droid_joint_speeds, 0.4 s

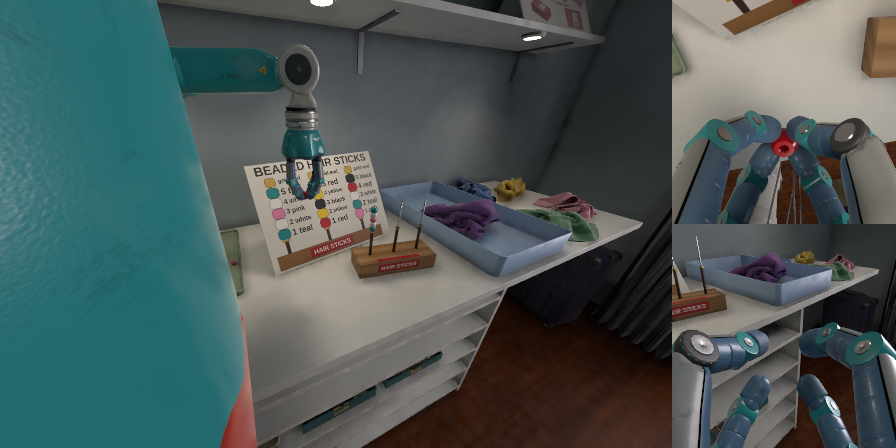R joints 4 29 -72 109 -87 -42 -124, 320 -30 147, 85 53 -1, 38 -61 -70, 30, tips 0 -22 123, 22 0 123, 0 21 123, -22 0 123. L joints -4 82 1 117 -99 92 48, 309 498 241, -1 1 -100, 92 39 0, 11, tips 0 12 124, 12 0 123, 0 -13 124, -13 0 123. Torso joints 564. Base. Head 58 28. Camera 124 77 406, 47 75 -47, 85 -53 0

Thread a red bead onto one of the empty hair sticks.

[0.00, 0.00, 0.00, 0.00, 0.00, 0.00, 0.00, 0.77, 0.000, 0.000, 0.000, 0.000, 0.000, 0.000, 0.000, 0.000, 0.000, 0.000, 0.000, 0.000, 1.17, -0.45, -0.81, -0.57, -0.24, 0.31, 0.02, 1.00, 0.000, 0.000, 0.000, 0.001, -0.003, 0.002, -0.003, -0.001, -0.002, -0.001, -0.003, 0.002, 0.000, 0.000, 0.000, 0.000, 0.00, 0.00]
